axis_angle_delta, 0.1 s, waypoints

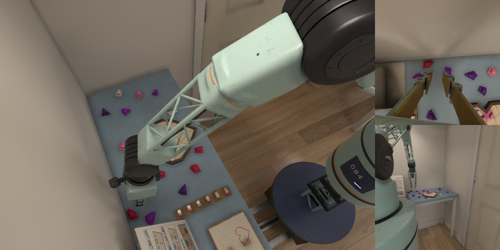R 921 -287 84, 19 -5 -98, -21 -98 1, 35. Base. Camera 860 -7 986, -22 -45 -87, -90 43 1

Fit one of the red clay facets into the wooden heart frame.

position: 3.0 3.4 -0.9; rotation: -0.03 -0.44 0.90 6.4
base: 0.0 0.0 0.0
